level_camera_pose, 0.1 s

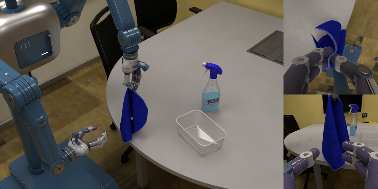R -211 984 1045, 66 0 75, 75 0 -66, 40, tips 0 -29 145, 12 28 147, -12 28 147. L -68 856 1182, 0 100 -1, -57 0 -82, 0, tips 0 5 146, 12 -4 147, -12 -4 146. Camera 1109, -2 61 80, 100 3 0
R447746511566500575575500434040t500500500i500500500m500500500 L483714545500600499443500418000t500500500i500500500m500500500

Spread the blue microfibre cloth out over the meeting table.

Lt500467475i500528482m500525484
